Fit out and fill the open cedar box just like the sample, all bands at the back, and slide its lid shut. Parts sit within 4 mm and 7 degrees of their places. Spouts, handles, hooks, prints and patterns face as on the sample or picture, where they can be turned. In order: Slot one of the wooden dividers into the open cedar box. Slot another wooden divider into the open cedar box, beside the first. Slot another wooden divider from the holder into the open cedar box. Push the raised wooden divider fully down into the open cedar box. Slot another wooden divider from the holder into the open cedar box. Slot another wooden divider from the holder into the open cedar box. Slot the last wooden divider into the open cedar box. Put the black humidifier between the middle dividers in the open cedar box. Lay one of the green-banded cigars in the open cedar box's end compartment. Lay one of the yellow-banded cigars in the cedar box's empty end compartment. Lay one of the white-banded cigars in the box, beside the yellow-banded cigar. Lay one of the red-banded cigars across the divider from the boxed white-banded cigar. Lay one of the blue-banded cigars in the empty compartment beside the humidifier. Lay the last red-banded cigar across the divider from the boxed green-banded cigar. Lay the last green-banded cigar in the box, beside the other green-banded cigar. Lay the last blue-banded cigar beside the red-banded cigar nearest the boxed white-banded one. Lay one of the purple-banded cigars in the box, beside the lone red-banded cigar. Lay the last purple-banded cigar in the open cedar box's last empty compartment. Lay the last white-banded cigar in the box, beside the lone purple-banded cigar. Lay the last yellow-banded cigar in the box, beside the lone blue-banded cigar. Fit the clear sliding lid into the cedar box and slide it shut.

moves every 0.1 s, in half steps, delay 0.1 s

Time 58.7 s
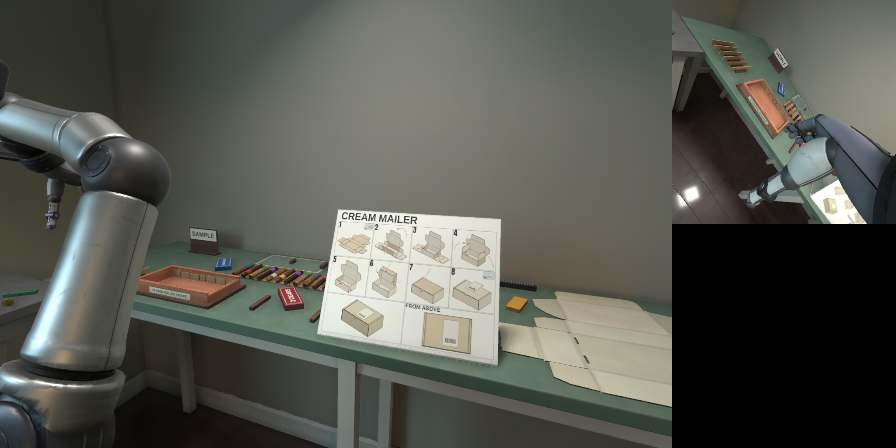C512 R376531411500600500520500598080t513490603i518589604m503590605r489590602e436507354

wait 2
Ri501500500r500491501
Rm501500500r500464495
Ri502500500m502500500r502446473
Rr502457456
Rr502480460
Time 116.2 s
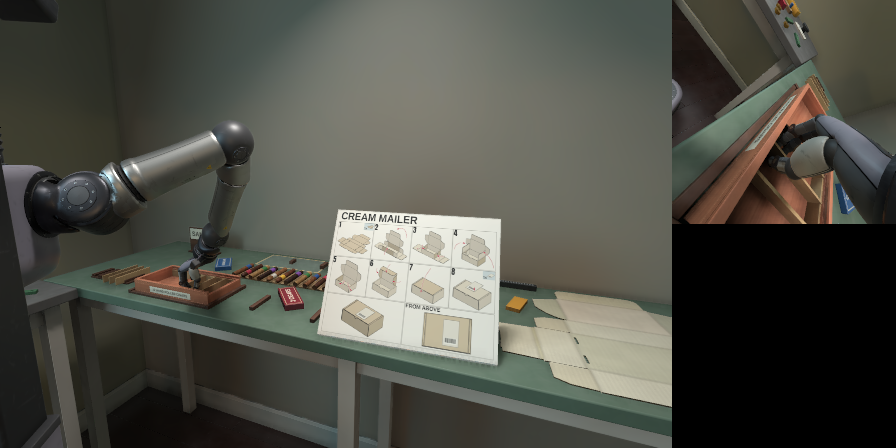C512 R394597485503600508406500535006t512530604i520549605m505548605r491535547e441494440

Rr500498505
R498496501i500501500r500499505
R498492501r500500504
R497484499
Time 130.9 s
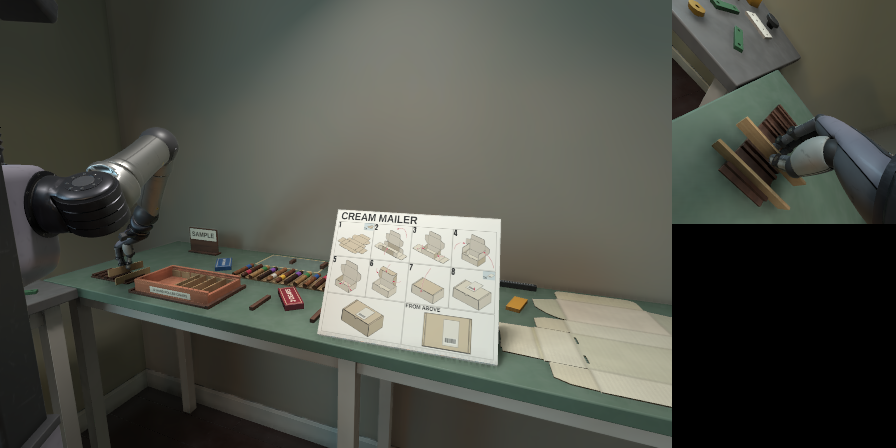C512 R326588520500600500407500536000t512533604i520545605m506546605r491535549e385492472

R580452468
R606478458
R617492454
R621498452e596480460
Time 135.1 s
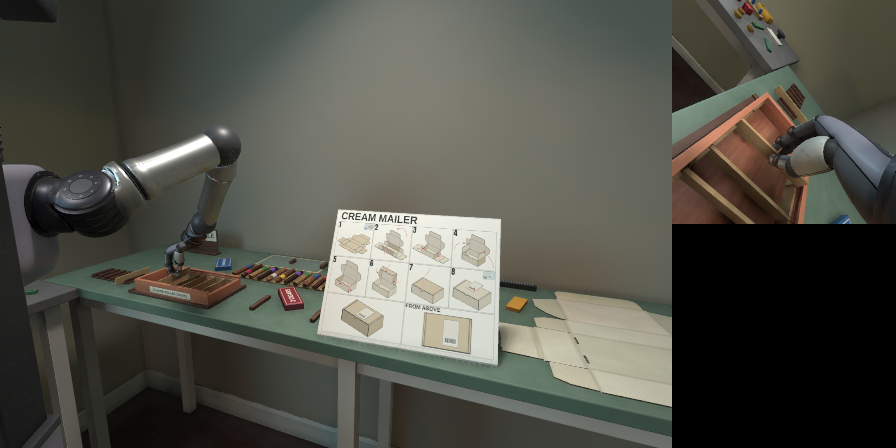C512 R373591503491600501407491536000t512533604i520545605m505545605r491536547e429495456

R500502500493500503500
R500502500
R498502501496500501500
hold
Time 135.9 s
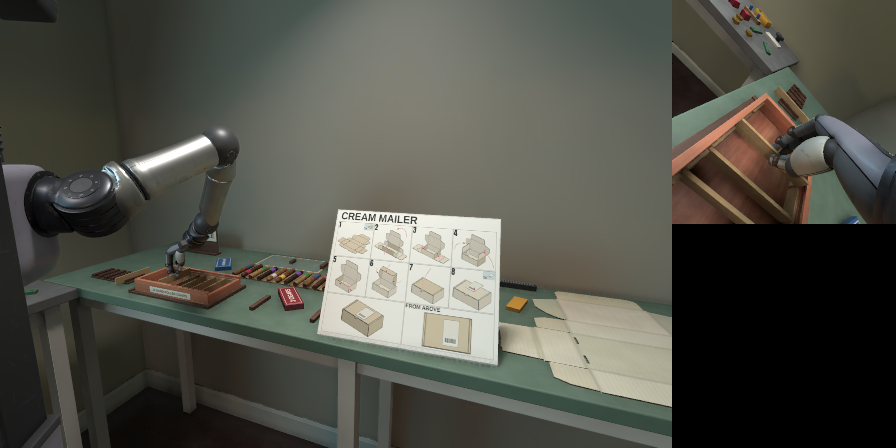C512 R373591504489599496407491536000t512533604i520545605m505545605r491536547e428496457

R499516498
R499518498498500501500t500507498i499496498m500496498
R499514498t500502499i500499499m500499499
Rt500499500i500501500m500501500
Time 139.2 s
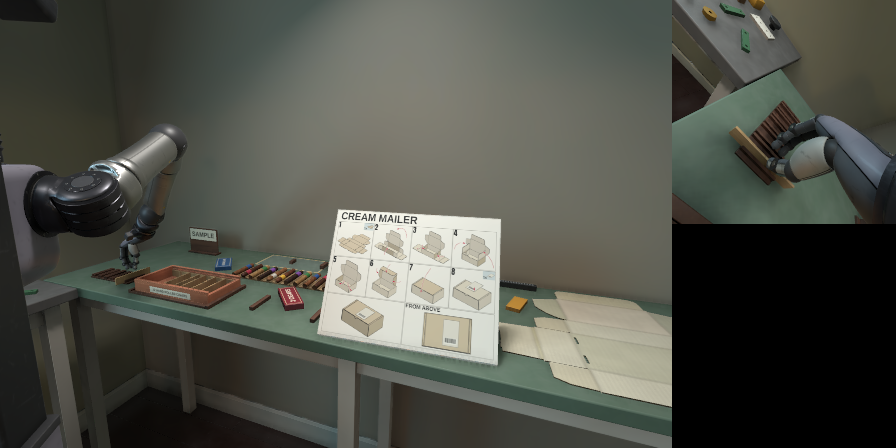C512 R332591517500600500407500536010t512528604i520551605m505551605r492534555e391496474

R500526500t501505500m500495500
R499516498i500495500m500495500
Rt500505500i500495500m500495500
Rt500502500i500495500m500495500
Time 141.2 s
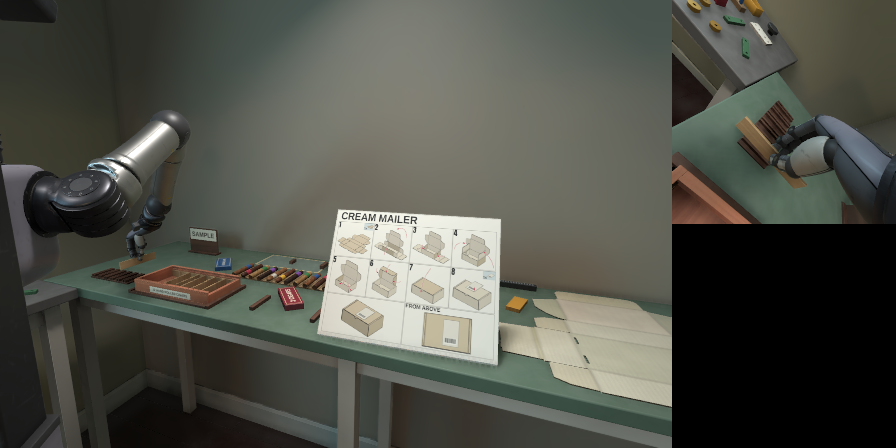C512 R341581514500600501407500536000t512533604i519546605m505545605r492535548e397485467

R608512457e589500464
R584518466e569508472
R553518476e543508484
R527512488e521506492
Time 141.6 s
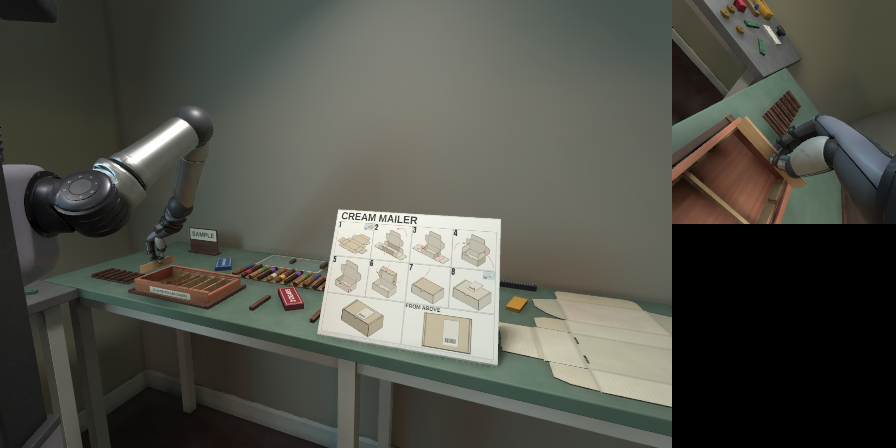C512 R361583507500600500406500535000t512533604i519546605m505545605r491536547e415485460

R509504495e507502497
Re502500499
hold
hold
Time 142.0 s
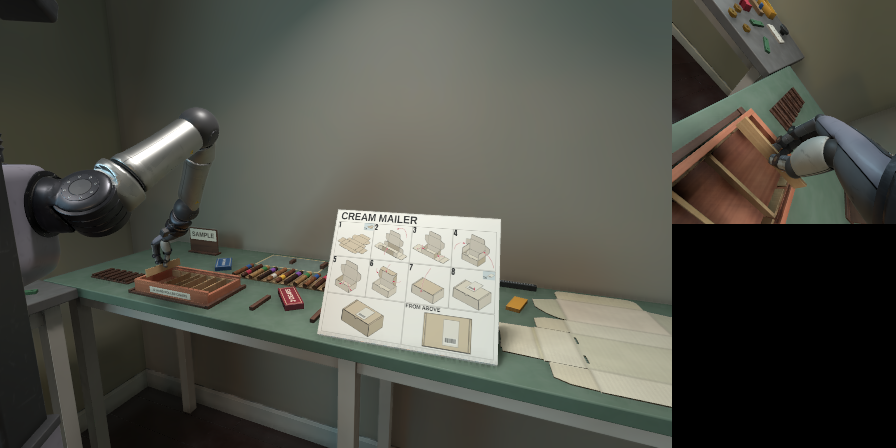C512 R364584506500600500406500535000t512533604i519546605m505545605r492536547e416486460

R501500502499500509500
R503504503497498516500
R507506506498496522500
R507506506497496525500
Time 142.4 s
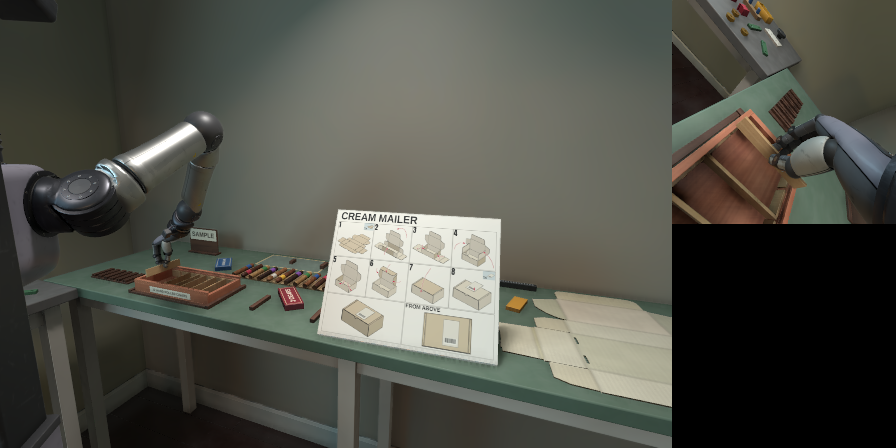C512 R364585506495600499406496535000t512533604i519546605m505545605r492536547e418488460

R503508503496498518500
R501510502495500510500
R499510503
R499508503500500500500
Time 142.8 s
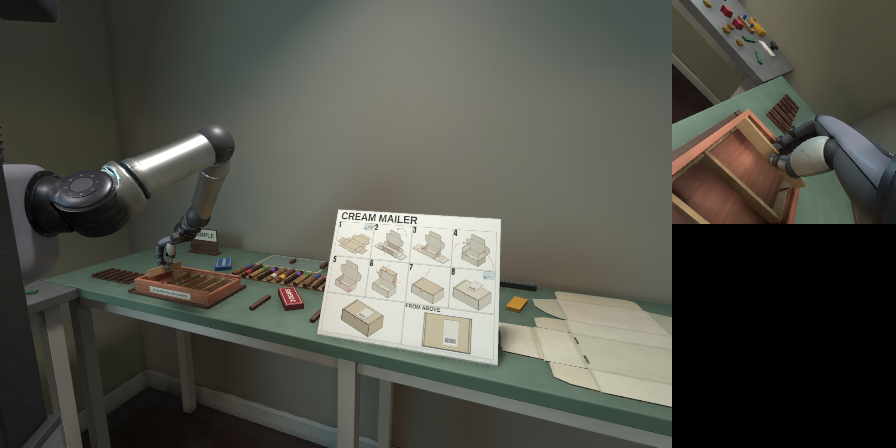C512 R364586507485599496407487534000t512533604i519546605m505545605r491536547e424495460

R498508501504500499500
R499512498506500498500
R498514494507500497500
R498514494509500496500
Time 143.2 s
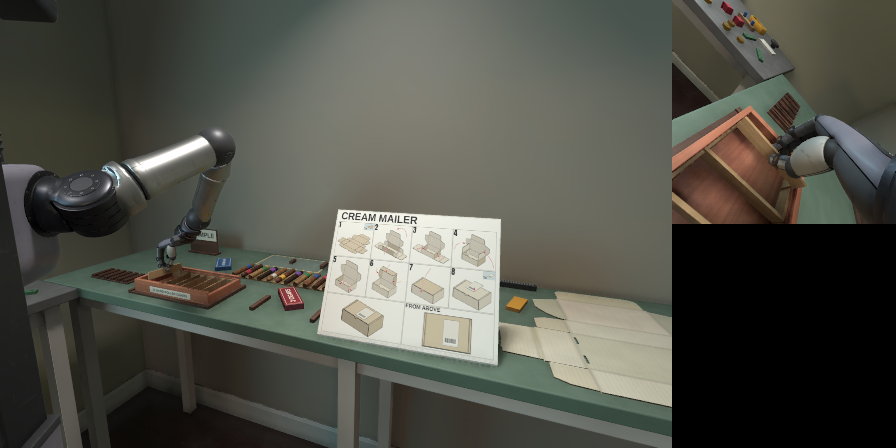C512 R364588507486599498407487534000t513533604i519546605m505545605r492536547e425496460

R497514497
R497514497
R499510498502500499500
R499504498
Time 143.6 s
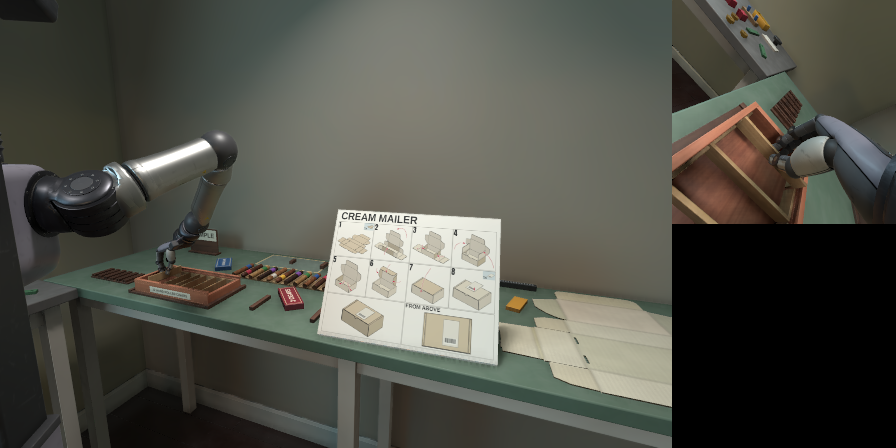C512 R364591507487599502407487533000t513533604i519546605m505545605r491536547e426498460

Rt500508497
hold
hold
R497506499
R497512499
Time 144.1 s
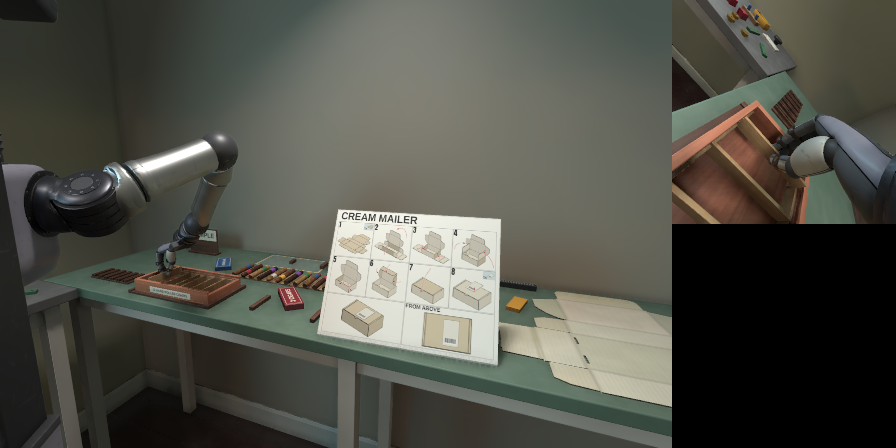C512 R364591507487599502407487533000t512533604i519546605m505545605r492536547e426499461

R497518499
R499520498t500506498i500497499m500497499
R500514500t500502500i500499500m500499500
R499510498t500499500i500501500m500501500
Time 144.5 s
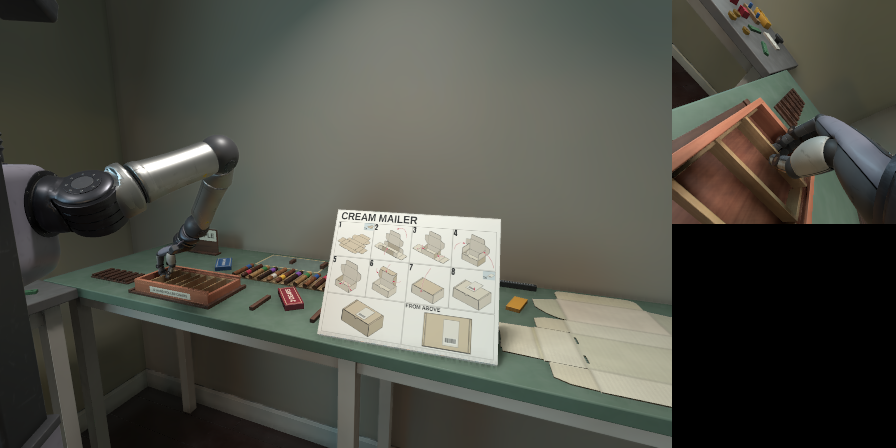C512 R364594507487599502407487533000t512533604i519546605m505545605r492536547e426501461

R497504499t500498500i500502500m500502500
Rt500498500i500502500
Rm500502500
Ri500501500m500502500r500499501
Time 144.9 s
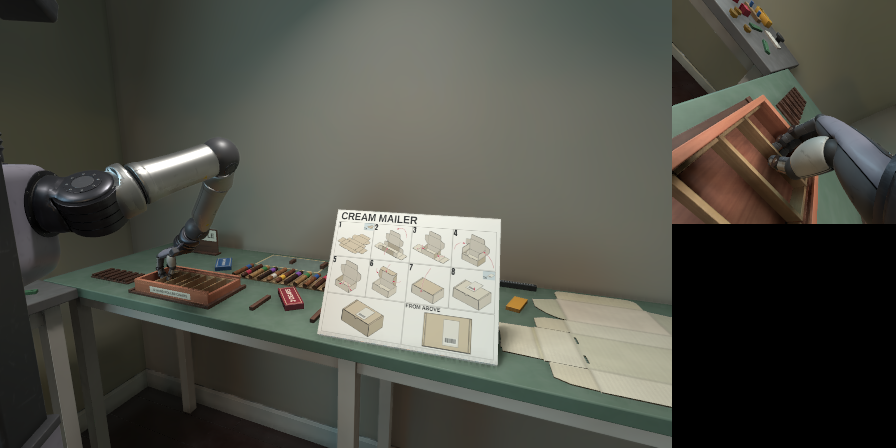C512 R364595507487599502407487533004t512531604i520548605m505547605r491536547e426502462

Rt500499500i500501500r500499504
hold
R499496498i500501500r500499505
R499492498t501499500r500499505
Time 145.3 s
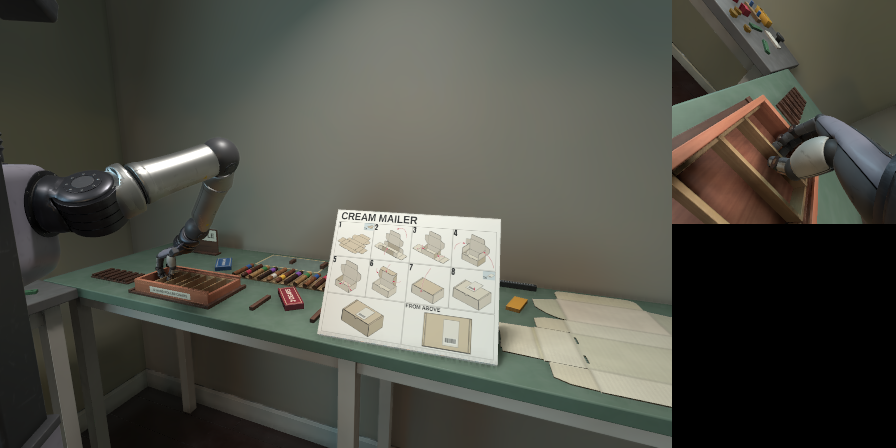C512 R364595507487599502407487533006t512530604i520549605m505549605r492535550e426502462

R499480498
R499464498
R496442501r500500501
R493424505e482438481
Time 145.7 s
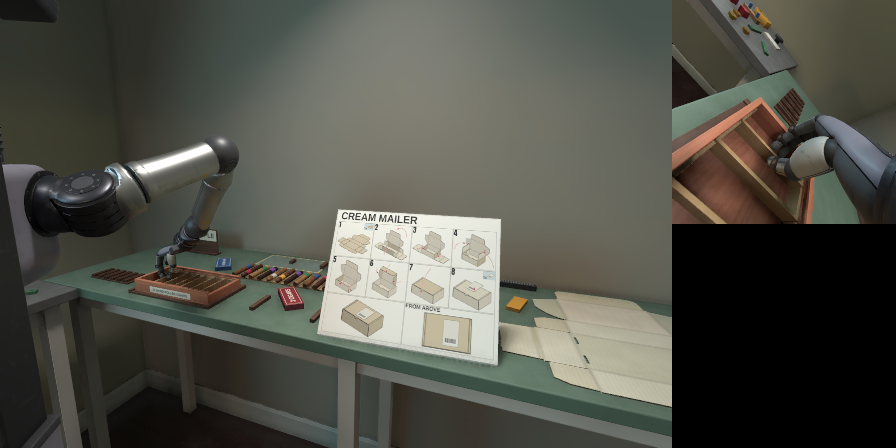C512 R364593507487599502407487533007t513529604i520549605m505549605r492534555e426500461

R486416509503504503500t500492500i500508500m500509500
R481416518507514508500t500491500i500509500
R472412528511524513500i500507500
R464402535515532516500
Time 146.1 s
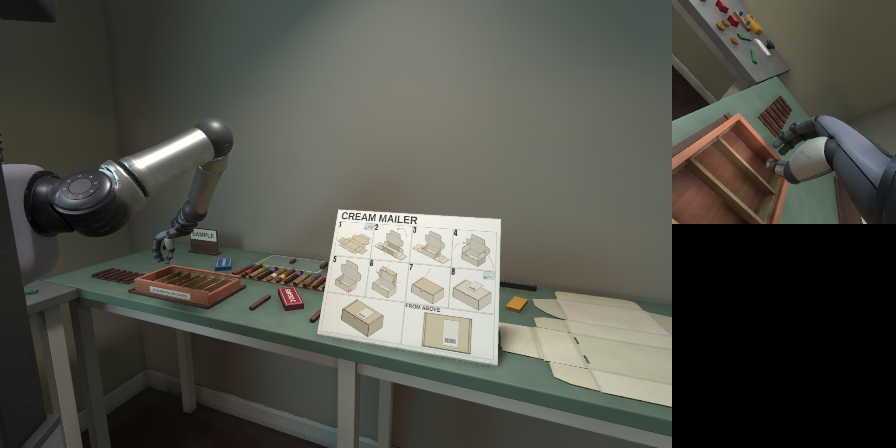C512 R363580509486599504408485535018t513524604i520555605m505555605r492534555e425491457

R458390541516536520500
R453382545519538521500
R452380548519538521500
R450378549519540521500
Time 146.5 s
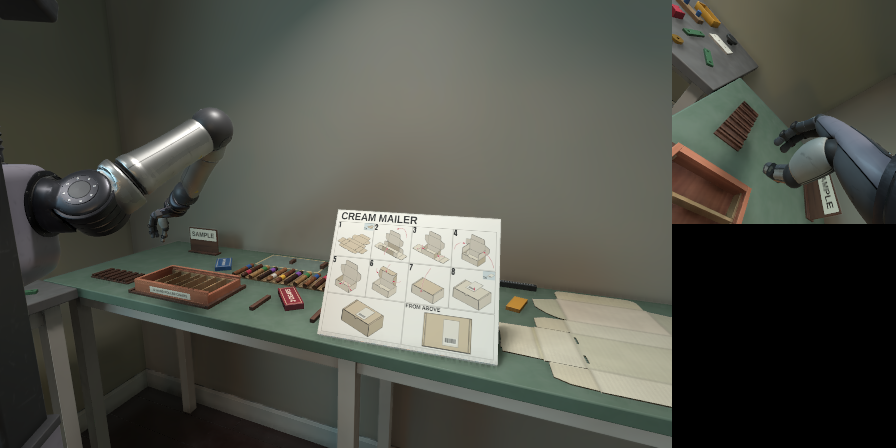C512 R355560517476595519420470553025t513520604i520558605m505558605r492534555e426485451

R450378549519540521500
R449380547519538521500
R451382546520538520500
R453384545520536520500e474480504
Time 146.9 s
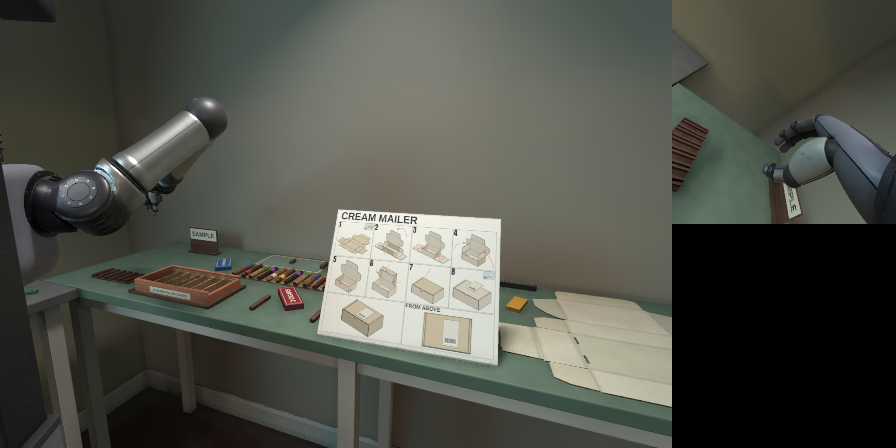C512 R348542525472590532436457564025t513520604i520558605m505558605r492534555e424481450

R457398540517532517500e472482506
R464420530512526515500e472486506
R475446520508518510500
hold
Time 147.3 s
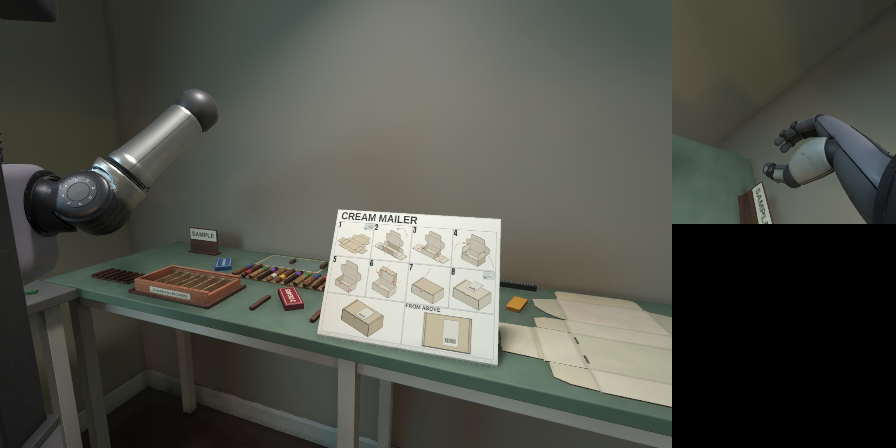C512 R340523533471583547456444570025t513520604i520558605m505558605r492534555e418477450

hold
hold
R497498499
hold
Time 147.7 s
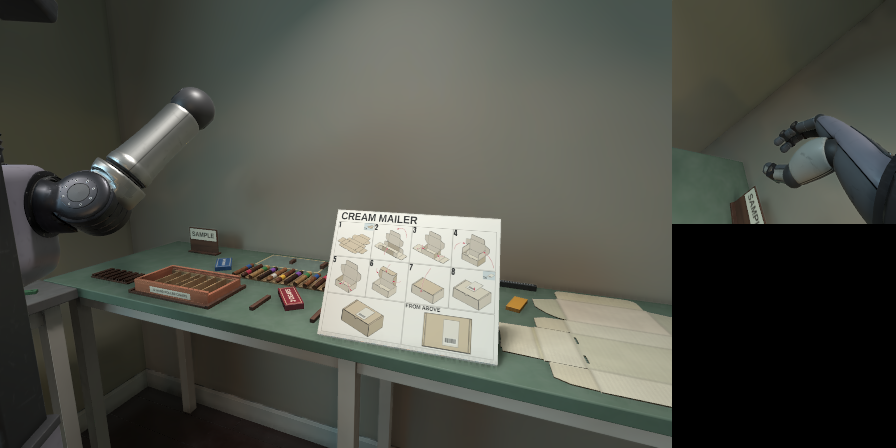C512 R339521534471582549458443571025t513520604i520558605m505558605r492534555e417476450

hold
B499496499
B497490497
B496483496
B494477494
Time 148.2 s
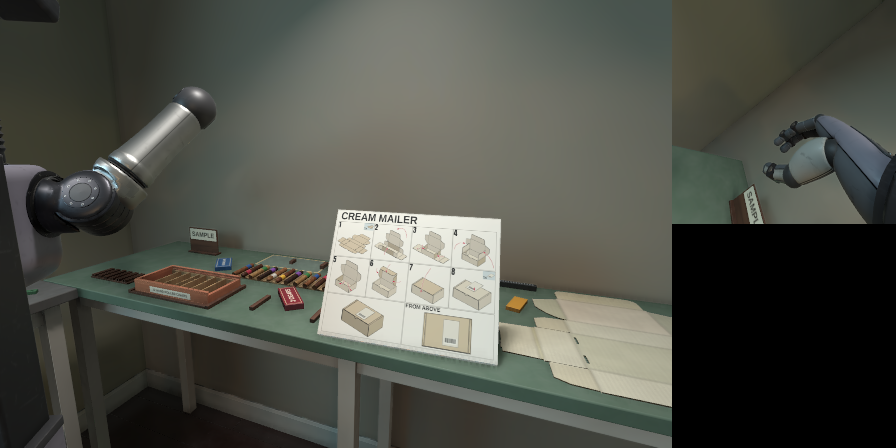C512 R342521534471582549459443571025t513520604i520558605m505558605r492534555e419476450

B493470492
B491464490
B489458489
B488453488
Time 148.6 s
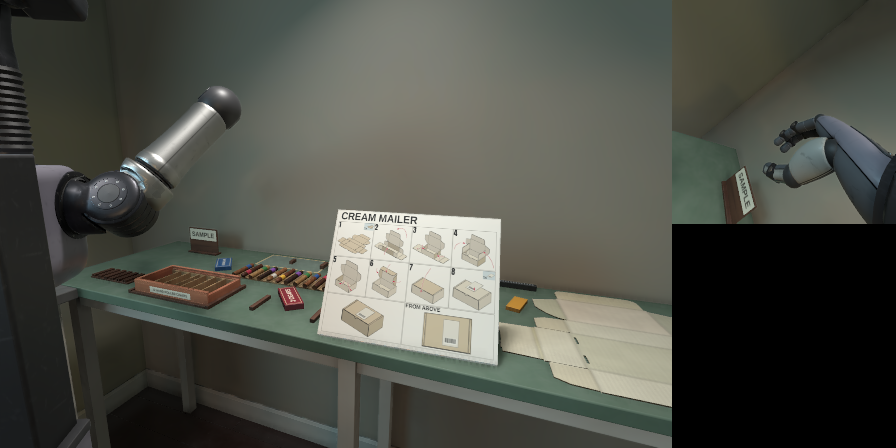C512 R361521533472582550460443572025t513520604i520558605m505558605r492534555e434476447

B487448486
B486444485
B484440484
B484437483
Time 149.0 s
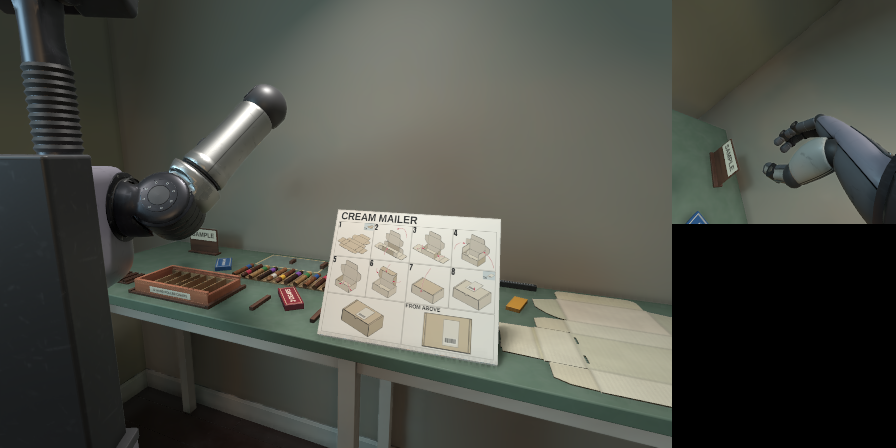C512 R391521530474582551464443574025t513520604i520558605m505558605r492534555e459476441

B483434482
B482433482
B482432482
B482431482
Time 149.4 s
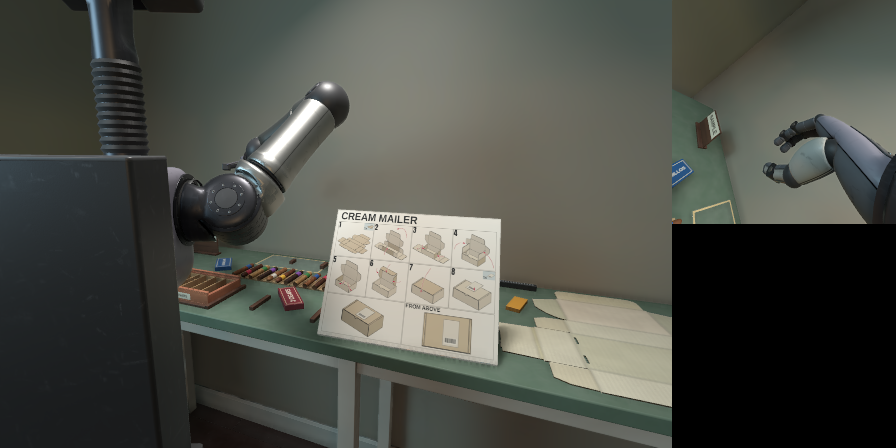C512 R429521524477582552468443575025t513520604i520558605m505558605r492534555e491476432

B482431482
B482432482
B483433482
B484436483
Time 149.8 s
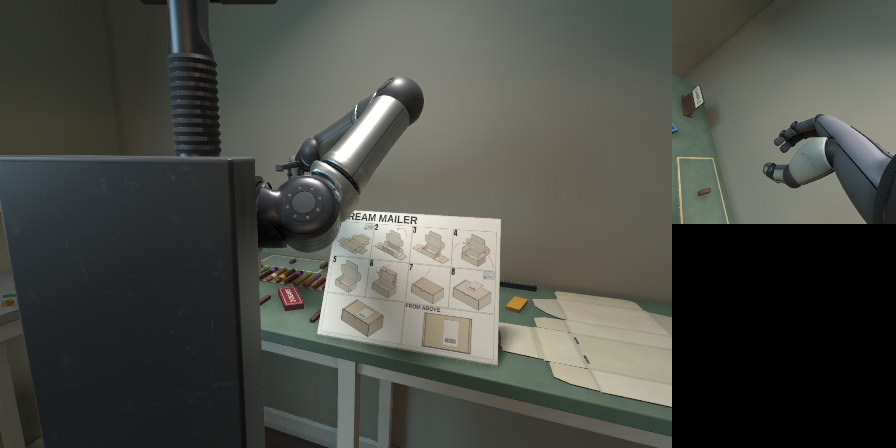C512 R473521514480582554473443577025t513520604i520558605m505558605r492534555e533476417

B484439483
B485442484
B486446486
B488451487
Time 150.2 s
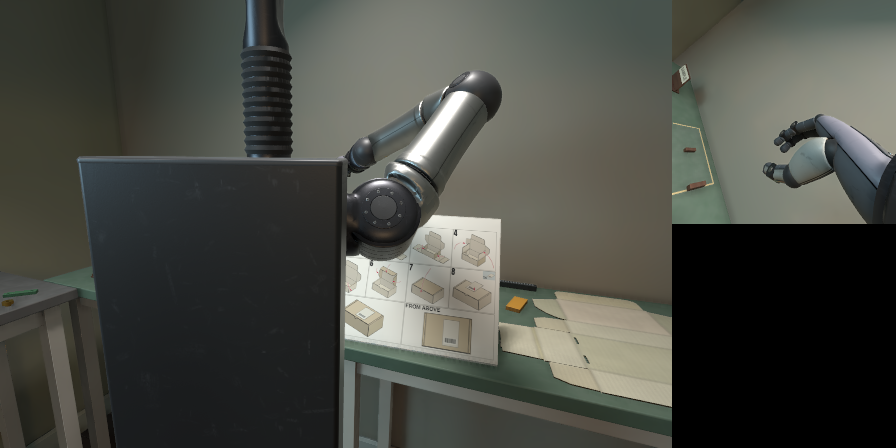C512 R505521505483582555476443578025t513520604i520558605m505558605r492534555e561476406

B489456488
B490461490
B492468492
B494474493
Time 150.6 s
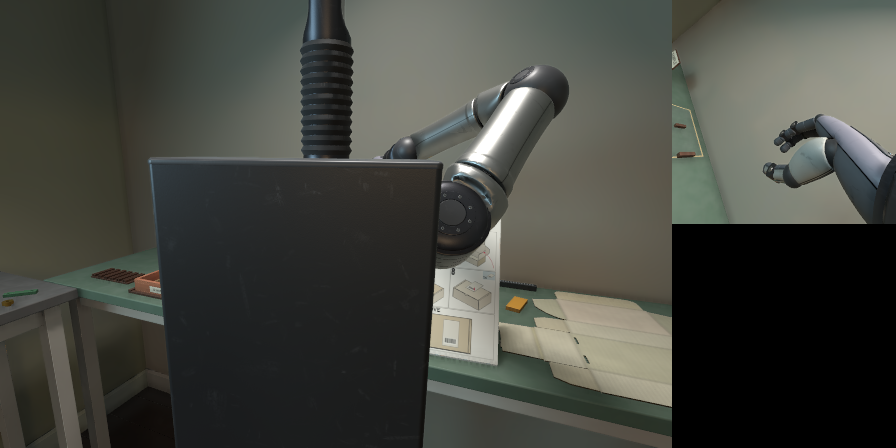C512 R525521499485582555479443579025t513520604i520558605m505558605r492534555e575476399

B495480494
B496487496
B498494499
B501494499
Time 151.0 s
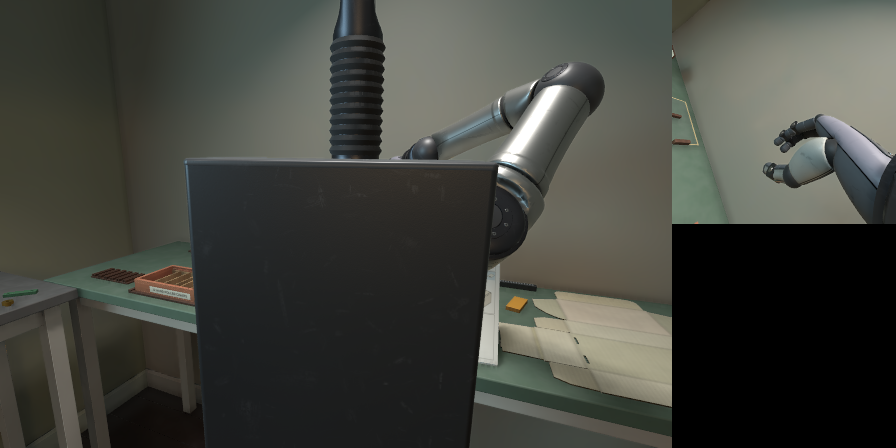C512 R535521496485582555480443579025t513520604i520558605m505558605r492534555e585476394

B505486497
B509474493
B513461491
B515451489
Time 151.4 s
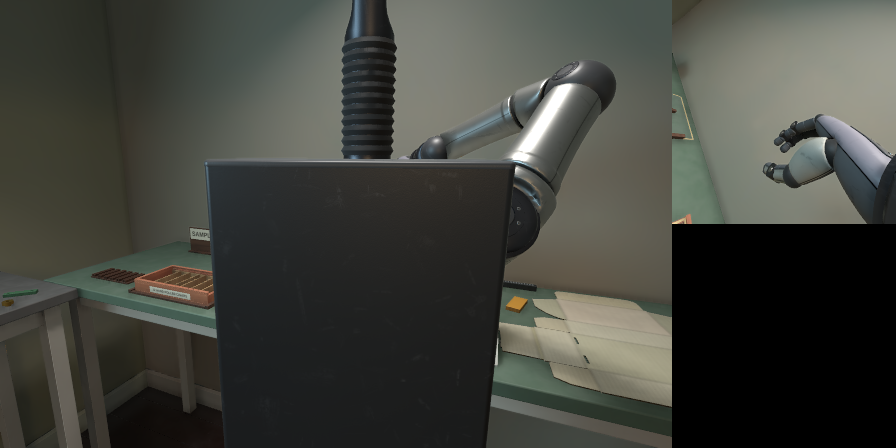C512 R547521497487582556481443580025t513520604i520558605m505558605r492534555e597476394

B517445487
B518442485
B518441486
B517444487
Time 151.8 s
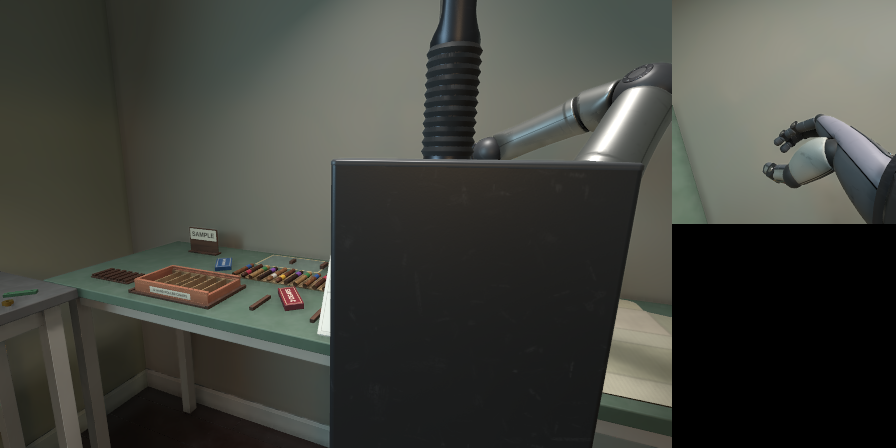C512 R580521500489582556485443581025t513520604i520558605m505558605r492534555e625476394

B516450488
B513458489
B510469492
B506481495
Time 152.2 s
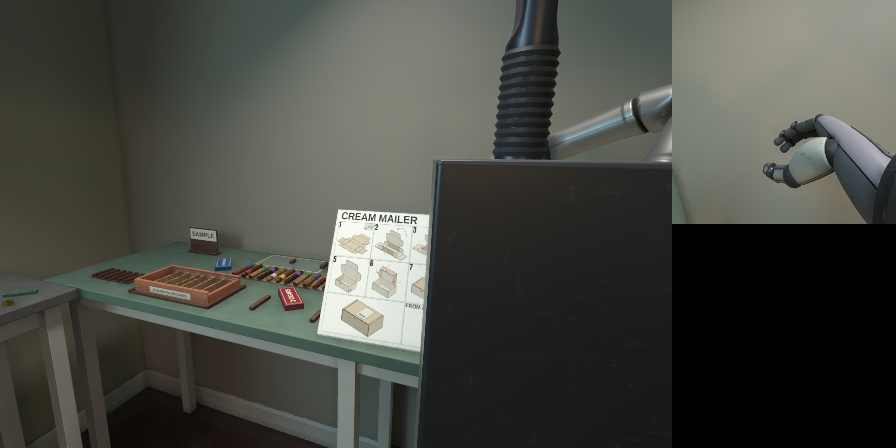C512 R603521500490582556487443581025t513520604i520558605m505558605r492534555e642476394

hold
hold
hold
hold
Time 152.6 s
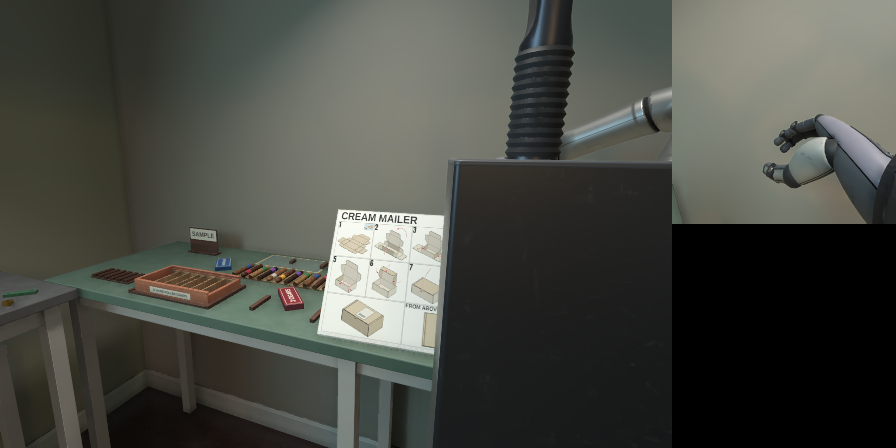C512 R605521500491582556487443581025t513520604i520558605m505558605r492534555e647476394

hold
hold
hold
hold
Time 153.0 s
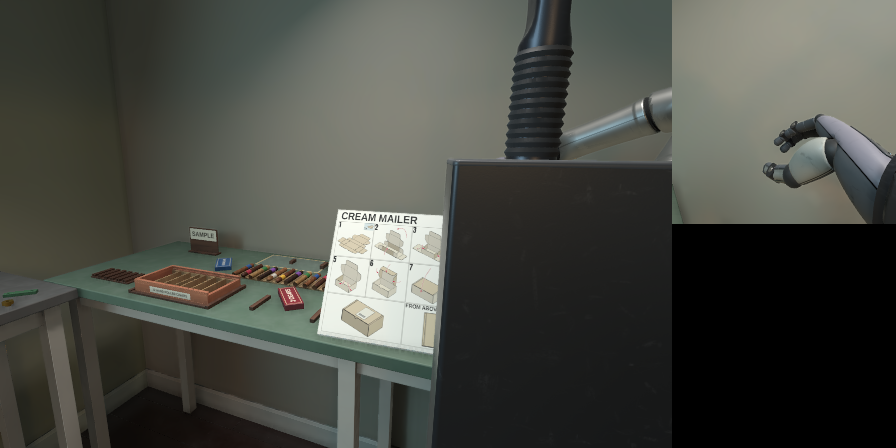C512 R607521500491582556487443581025t513520604i520558605m505558605r492534555e648476394

R506514500498504501500
R520534501494508502500
R537562501491516504500
R548582501487520505500
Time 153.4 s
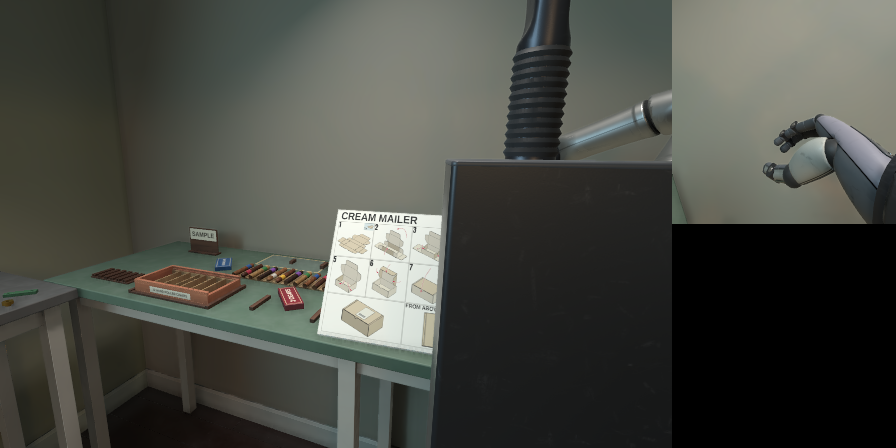C512 R609524500492583555490444582025t513520604i520558605m505558605r492534555e648477394

R556598502483524506500
R561608503481526507500
R565612503481528507500e519546529
R565612503481528507500e518550530
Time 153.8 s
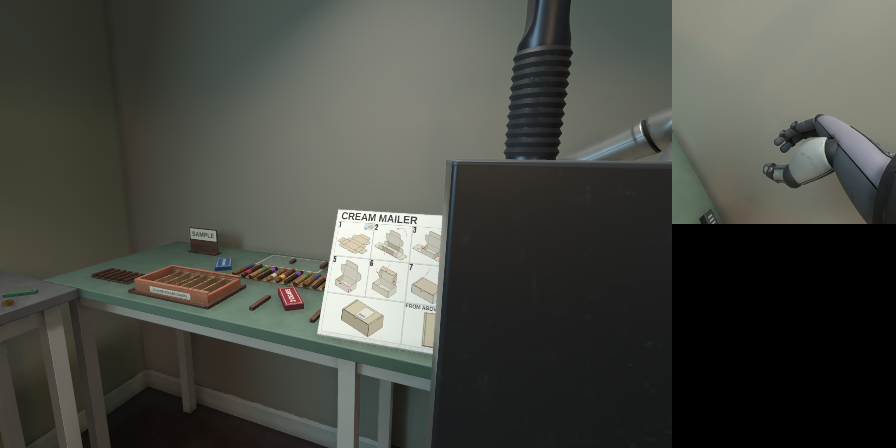C512 R619541501496588548504452588025t513520604i520558605m505558605r492534555e651482397

R565612503481528507500
R565612503481528507500
R565612503483528506500
R565610503483528506500
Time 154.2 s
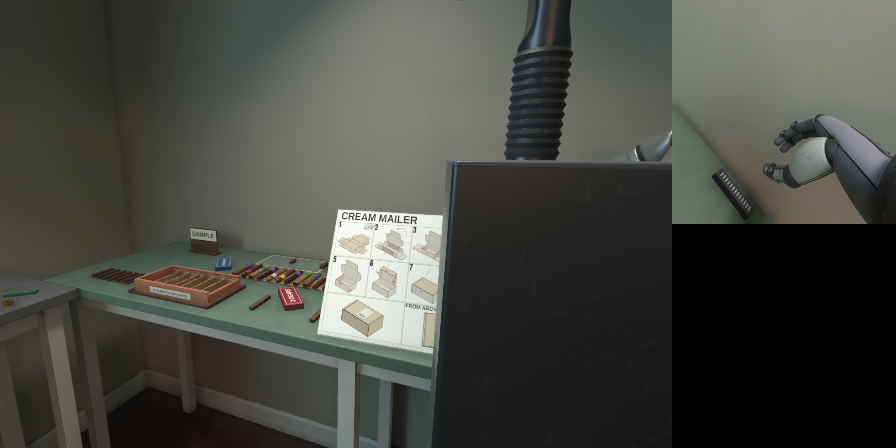C512 R632563501499593537523464590025t513520604i520558605m505558605r492534555e654493404

R559600503483526506500
R551590504483524506500
R540586509489518504500e494548536
R529584515e499560532
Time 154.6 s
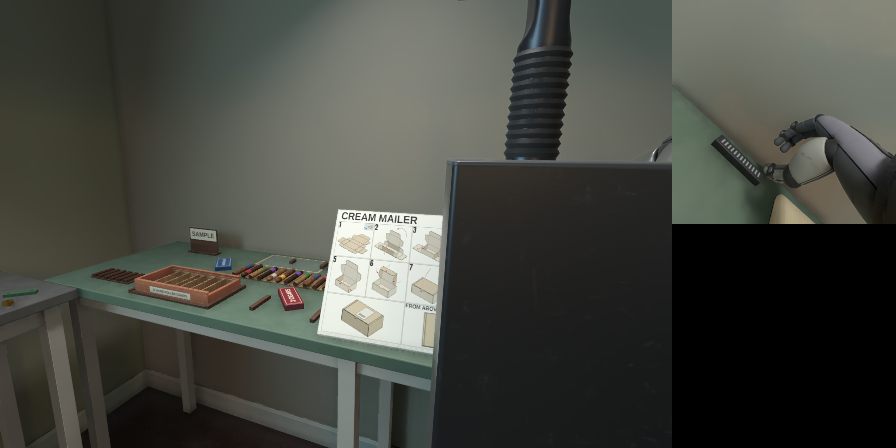C512 R640577502500596529535472589025t513520604i520558605m505558605r492534555e653498409

R519574516
R512560515
R505536509
hold
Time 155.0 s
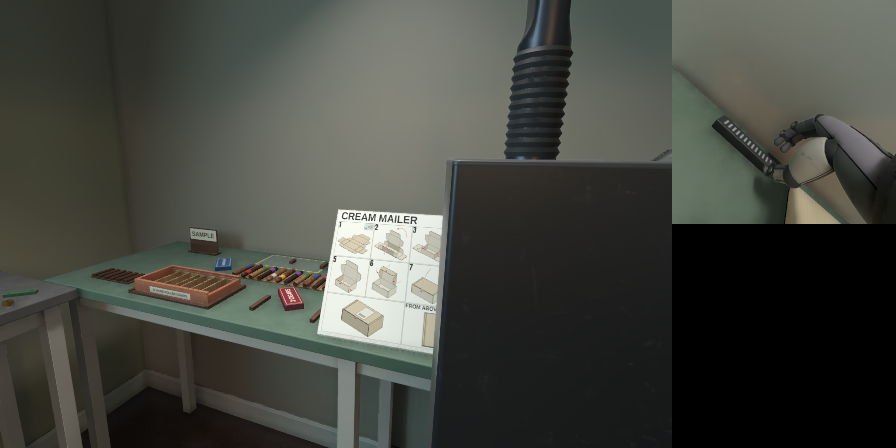C512 R644590504500596528538474589025t513520604i520558605m505558605r492534555e652507414

hold
hold
hold
R503512507
R508526514
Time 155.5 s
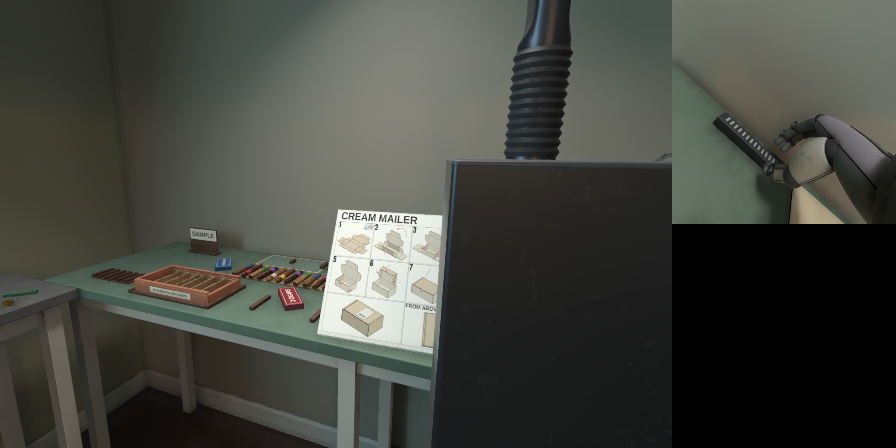C512 R644591505500596528538474589025t513520604i520558605m505558605r492534555e652509415

R508536516
R504536511t500504500i500495500m500495500
R501526504t500505500
R498516501i500494500m500495500
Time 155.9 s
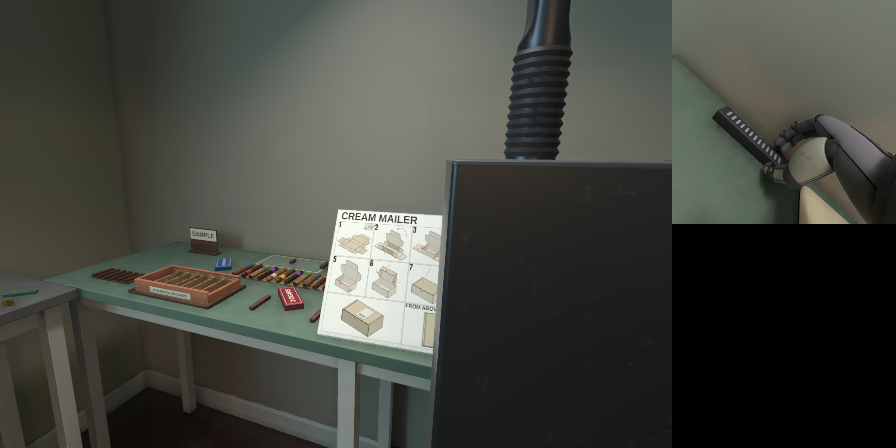C512 R646596507500596528538474589023t513521604i520557605m505557605r492534555e651513417

Rt500504500i500494500m500494500
Rt500498500i500499500m500494500
Rt500501499i500498499m500499499
Rt500507498i499496498m500498498r500500499
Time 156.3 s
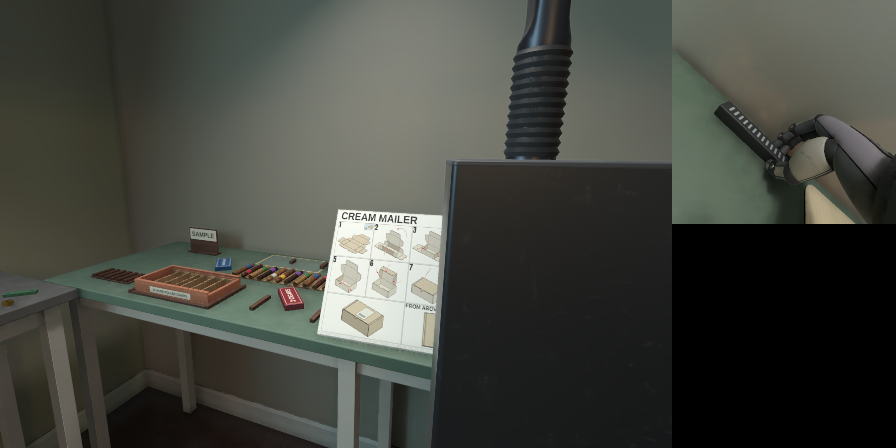C512 R646598507501596528538474589016t513523605i520552606m506551606r492534555e651515418

Rt501511497i499495498m500497497r500500497
hold
R497498499t501510497i499495498m499496498
R497494499r500500498
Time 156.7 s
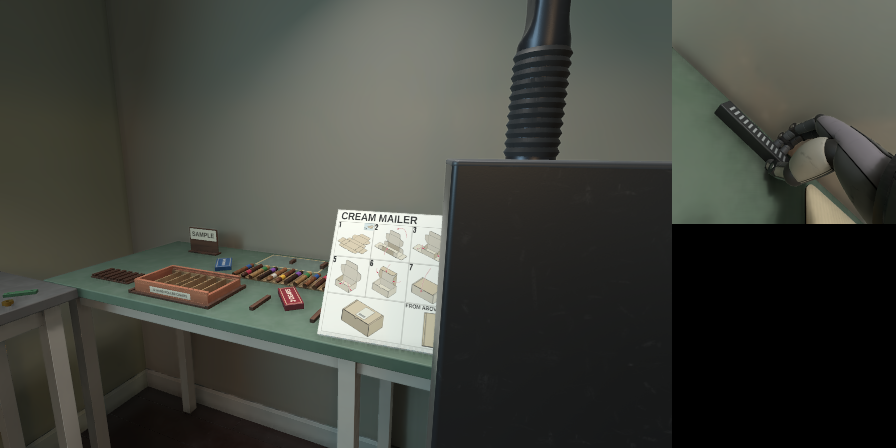C512 R646598507500596528538474589014t513525604i520552605m506552605r492534553e651515418

R496484495i499494499r500500498
R496474491t501510498r500500498
R494464485
R492458479r500500498
